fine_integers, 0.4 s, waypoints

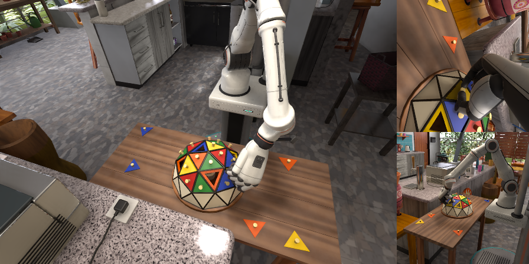R 557 132 119, -21 -54 -81, 92 16 -35, 1, tips 25 49 154, 26 81 156, 9 63 91, -15 59 82, -31 58 74. Base. Camera 1008 185 789, -65 -29 -70, -36 93 -4
55735,13228,11888,17262,22577,-8739,111,2477,4934,15447,2588,8061,15640,932,6291,9123,-1452,5950,8205,-3078,5845,7399,0,0,0

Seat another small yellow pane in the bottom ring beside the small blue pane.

55732,13204,11870,17263,22577,-8739,682,2483,4500,15461,2588,8402,15667,931,6293,9114,-1479,5984,8199,-3026,5846,7391,-5,-1,1
